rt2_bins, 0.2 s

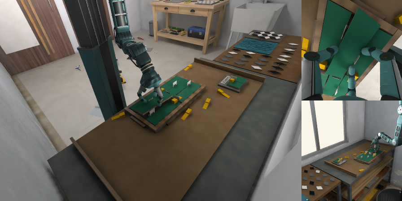R 329 -276 72, 3 -3 -100, -84 54 -4, 67, tips 0 -48 153, 33 19 151, -33 19 151. Base. Camera 521 -842 563, -26 72 -64, 96 28 -7

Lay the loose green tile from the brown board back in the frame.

0 128 130 123 128 128 136 165 128 128 128 128 128 128 128 128 128 128 128 128
